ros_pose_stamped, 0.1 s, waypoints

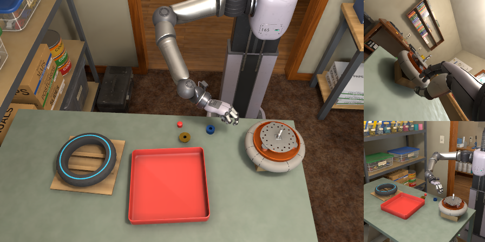R 499 -161 111, 22 48 -85, 36 77 52, 20, tips 13 24 104, 20 57 105, 5 55 105, -8 34 55. Base. Camera 1129 -301 984, -58 -3 -81, -5 100 0
pose: {position: {x: 0.4991, y: -0.1611, z: 0.1110}, orientation: {x: 0.209, y: 0.939, z: 0.267, w: 0.057}}
gripper: {position: 0.0196}
thumb: {thumb_x: 0.0125, thumb_y: 0.0238, thumb_z: 0.1038}
index: {index_x: 0.0200, index_y: 0.0567, index_z: 0.1046}
middle: {middle_x: 0.0051, middle_y: 0.0554, middle_z: 0.1046}
ring: {ring_x: -0.0082, ring_y: 0.0336, ring_z: 0.0549}
base: {forward: 0.0000, left: 0.0000, turn_left: 0.000}

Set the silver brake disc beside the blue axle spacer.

pose: {position: {x: 0.5346, y: -0.0910, z: 0.1715}, orientation: {x: 0.153, y: 0.840, z: 0.513, w: 0.092}}
gripper: {position: 0.0006}
thumb: {thumb_x: 0.0137, thumb_y: 0.0362, thumb_z: 0.1008}
index: {index_x: 0.0185, index_y: 0.0477, index_z: 0.1039}
middle: {middle_x: 0.0051, middle_y: 0.0472, middle_z: 0.1027}
ring: {ring_x: -0.0082, ring_y: 0.0336, ring_z: 0.0528}
base: {forward: 0.0001, left: 0.0007, turn_left: 0.000}
